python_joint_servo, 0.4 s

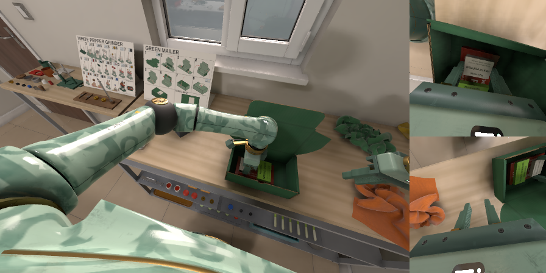R joints 66 80 -69 116 112 -81 58, 411 -352 158, 17 25 -95, 1 97 26, 31. L joints 76 0 -95 76 101 -96 16, 431 -60 44, 0 -1 -100, 100 -1 0, 59. Torso joints 384. Base. Head 17 52. Camera 123 22 564, 59 18 -78, 29 -96 0
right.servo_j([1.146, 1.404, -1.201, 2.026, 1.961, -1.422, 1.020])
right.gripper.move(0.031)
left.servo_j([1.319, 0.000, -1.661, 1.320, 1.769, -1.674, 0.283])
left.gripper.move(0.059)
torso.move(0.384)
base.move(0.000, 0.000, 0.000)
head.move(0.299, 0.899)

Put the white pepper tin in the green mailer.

left.servo_j([1.317, 0.001, -1.661, 1.318, 1.768, -1.673, 0.280])
left.gripper.move(0.070)
head.move(0.296, 0.899)
